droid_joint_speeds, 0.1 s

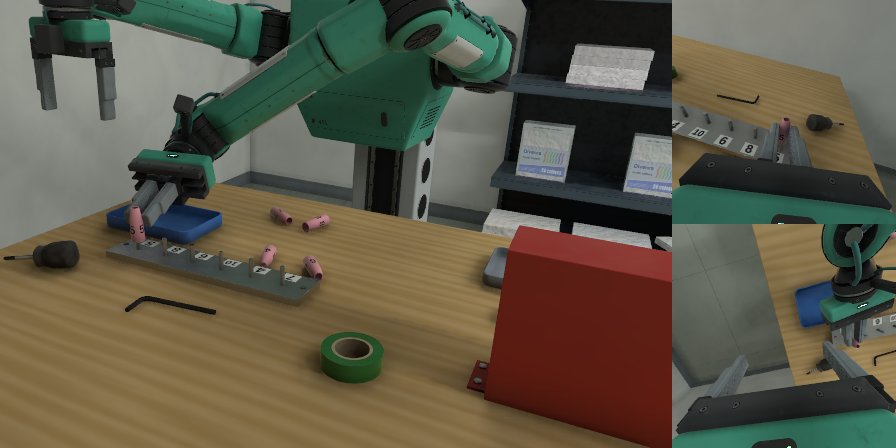R joints 106 30 -94 75 -78 97 -135, 690 -187 976, 0 0 -100, 0 100 0, 110. L joints 105 -1 -127 88 38 -79 -57, 739 -26 855, 91 22 -35, 23 -97 0, 15. Torso joints 485. Camera 1299 543 1137, -84 -42 -35, -46 89 5

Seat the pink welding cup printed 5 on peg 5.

[-0.01, 0.01, 0.00, 0.01, 0.00, -0.01, 0.00, 0.00, -0.11, 0.00, 0.04, -0.05, -0.09, -0.04, -0.02, 1.00, 0.007]
